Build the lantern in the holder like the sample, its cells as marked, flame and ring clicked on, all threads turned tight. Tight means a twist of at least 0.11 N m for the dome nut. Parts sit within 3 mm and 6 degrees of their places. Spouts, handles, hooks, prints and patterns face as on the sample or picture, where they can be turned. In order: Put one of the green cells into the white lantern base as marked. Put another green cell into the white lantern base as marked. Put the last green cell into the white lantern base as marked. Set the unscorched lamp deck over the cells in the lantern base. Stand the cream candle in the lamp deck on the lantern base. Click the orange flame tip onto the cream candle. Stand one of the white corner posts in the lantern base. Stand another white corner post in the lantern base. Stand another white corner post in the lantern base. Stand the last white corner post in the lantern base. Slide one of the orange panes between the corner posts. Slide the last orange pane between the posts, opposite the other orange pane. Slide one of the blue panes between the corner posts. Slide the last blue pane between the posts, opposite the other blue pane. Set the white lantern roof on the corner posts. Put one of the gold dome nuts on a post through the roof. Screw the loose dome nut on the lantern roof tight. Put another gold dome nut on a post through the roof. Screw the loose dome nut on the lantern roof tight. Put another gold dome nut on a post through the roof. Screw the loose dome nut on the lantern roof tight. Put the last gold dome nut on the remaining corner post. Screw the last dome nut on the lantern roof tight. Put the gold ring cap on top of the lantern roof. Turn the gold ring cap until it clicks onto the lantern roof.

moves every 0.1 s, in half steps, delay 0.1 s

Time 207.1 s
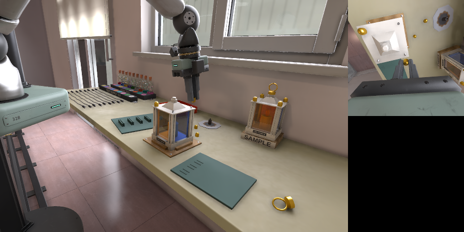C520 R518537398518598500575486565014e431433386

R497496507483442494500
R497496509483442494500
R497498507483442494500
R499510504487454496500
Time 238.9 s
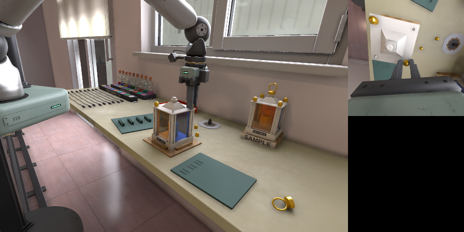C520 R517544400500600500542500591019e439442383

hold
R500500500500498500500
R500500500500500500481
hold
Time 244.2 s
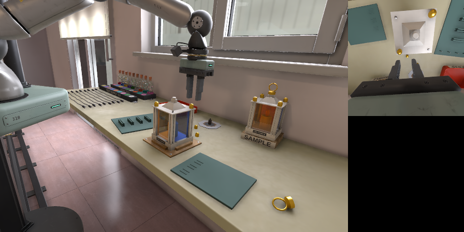C520 R520539408500600500426500568030e436451428

R512526543500418500500
R512526541500420500500
R512526543500420500500
R512526543500418500500
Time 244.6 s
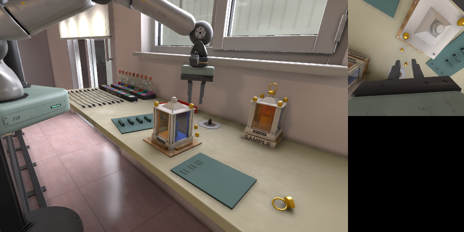C520 R523546419500600500400500504030e439454427

R512526541500418500500e510520500
R512526541502420500500e510522502
R512526543502420500500
R512528541500420500500
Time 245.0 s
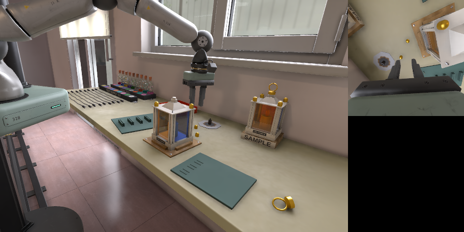C520 R525552428500600500417500445030e442459427

R510536537500430500500
R508544529500444500500
R505558518500466500500
R501566506500486500500
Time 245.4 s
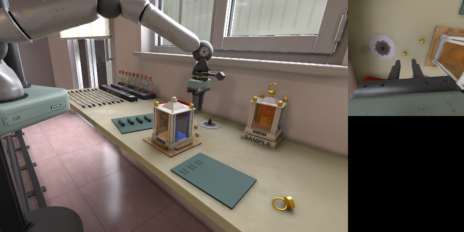C520 R527560434500600500445500416030e444464427

R500552502
R502534500
R500516500
hold
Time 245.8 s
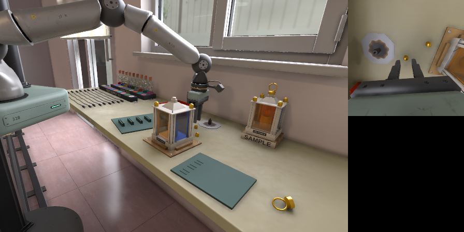C520 R527570435500600500448500415030e447471427

hold
hold
R502516500
R502530500
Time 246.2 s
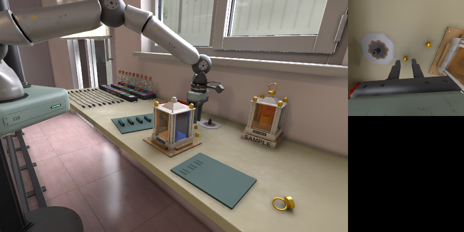C520 R527571435500600500448500415030e447472427

R500532500
R500524500
R500512500
hold
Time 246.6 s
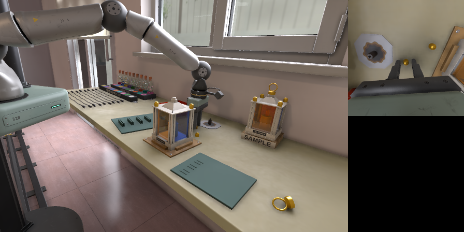C520 R527577435500600500448500415030e448475427

hold
R500500500500500500470
hold
hold
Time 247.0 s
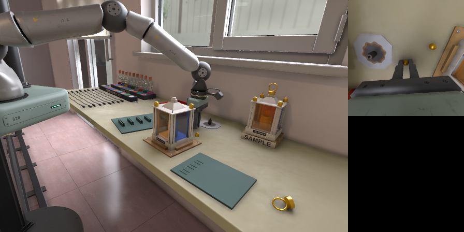C520 R527577435500600500448500415014e448475427

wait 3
R500482502
R500458500
R500428500
R498410498500494500500
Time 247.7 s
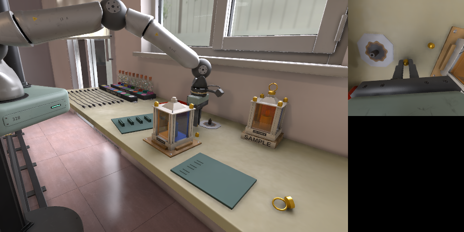C520 R527572435500600500448500415014e447472427

R495412497500480500500
R491430493500464500500
R486454488500444500500
R484472486500428500500e488466486
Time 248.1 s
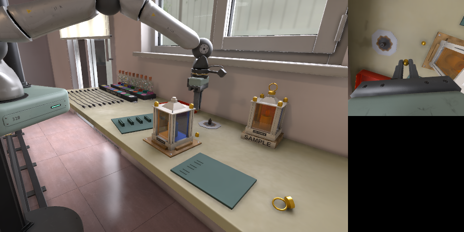C520 R526554434500600500461500408014e443460425

R482482485500420500500
R482486485498416500500
R481486483498414500500
R480486485500414502500
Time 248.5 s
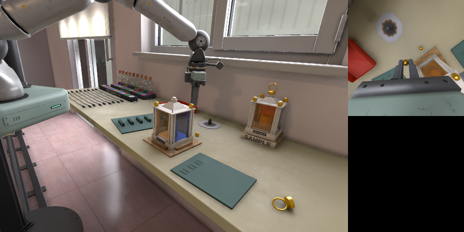C520 R522549430501600500528500404014e440451419

R480486485500414502500
R481486483500414500500
R480486485500414500500
R480484485500414500500
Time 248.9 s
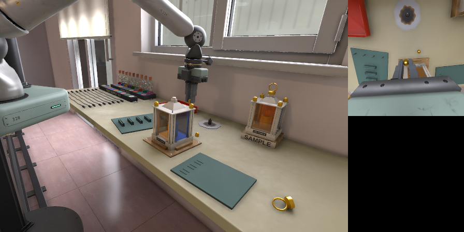C520 R518546427500600500581500441014e438445411

R482486485500414500500
R481488483500414500500e488476472
R479486483500414500500
R480486485500412500500
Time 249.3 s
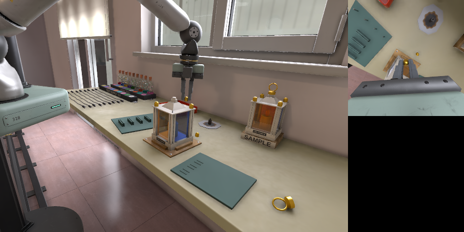C520 R514543423500600500600500495014e436441406

R482486485500412500500
R482486485500414500500
R480486485500414500500
R479486483500414500500
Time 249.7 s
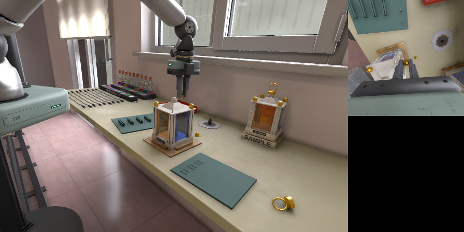C520 R509540420500600500577500564014e433435396

R479486483500414500500
R480488485500418502500
R484500488500432500500e493494479
R489512492500450500500e498500488
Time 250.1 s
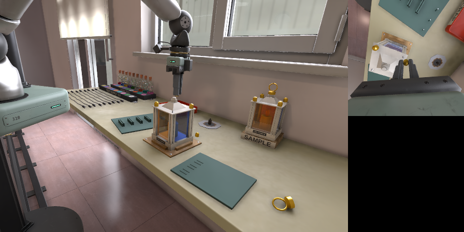C520 R505537416500600500530500595014e431433390

R493512495500472500500
hold
hold
R500500502500500500500
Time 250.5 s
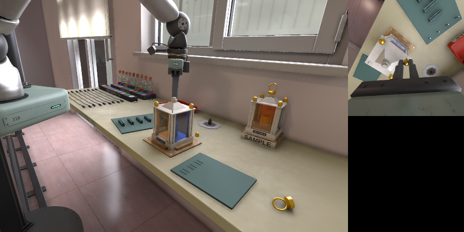C520 R503539415500600500506500600014e431433388

R500502502
R500506502
R502512502
R502514500
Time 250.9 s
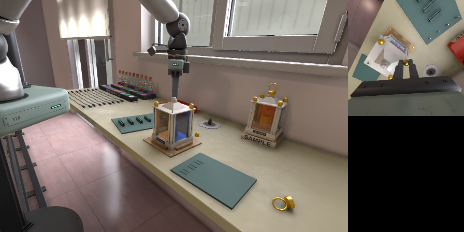C520 R503541415500600500506500600014e432433389

R500514500
R500510500
R500506500
hold
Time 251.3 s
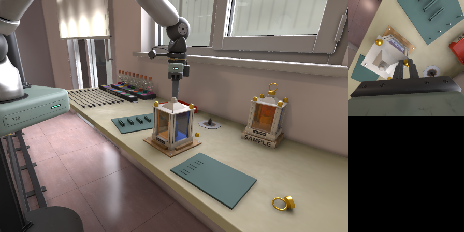C520 R504543415500600500506500600014e432434389

hold
R500500500
hold
R500500500500508500500
R500502500500546500500
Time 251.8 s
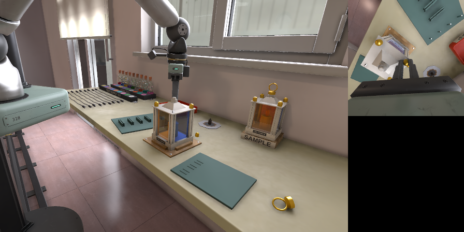C520 R503543415500600500508500600014e432434389

R500502500500588500500
R500502500500606500500
R500502500500608500500
R500502500500610500500
